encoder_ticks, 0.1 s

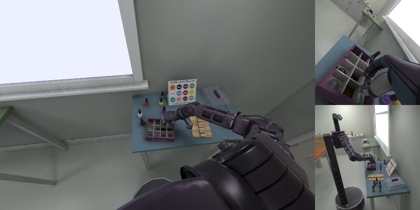R joints 3 59 -31 98 85 -40 -49, 388 -247 76, 3 6 -100, 58 81 7, 19, tips 13 24 105, 20 55 105, 6 55 105, -8 33 55, -18 32 49. Torso joints 805. Base. Camera 116 -37 718, 54 -27 -80, -46 -89 0
2085,2715,1697,3164,3013,1597,1490,19,13,24,105,20,55,105,6,55,105,-8,33,55,-18,32,49,805,0,0,2048

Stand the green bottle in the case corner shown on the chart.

2055,2767,1736,3180,3002,1636,1595,24,13,21,105,20,57,105,6,57,105,-8,33,56,-17,32,49,805,0,0,2048
